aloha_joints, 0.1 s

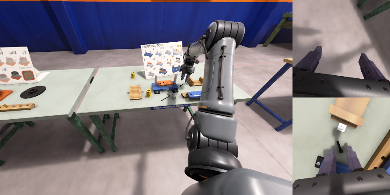R joints -2 134 -81 76 -11 55 31, 78 -845 946, -3 -6 -100, -83 56 -1, 30. L joints 40 29 -52 91 -72 -40 -77, 503 96 635, 23 -25 -94, -36 -92 16, 94. Torso joints 257. Base. Head -73 43. Camera 184 -79 1396, 21 -70 -68, -96 -29 0
[0.693, 0.502, -0.913, 1.583, -1.257, -0.701, -1.345, 1.00, -0.041, 2.346, -1.415, 1.321, -0.193, 0.961, 0.540, 0.32, 0.257, 0.000, 0.000, 0.000, -1.278, 0.752]

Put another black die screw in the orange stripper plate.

[0.693, 0.502, -0.913, 1.583, -1.257, -0.701, -1.345, 1.00, -0.070, 2.340, -1.411, 1.325, -0.143, 0.945, 0.445, 0.32, 0.257, 0.000, 0.000, 0.000, -1.276, 0.752]
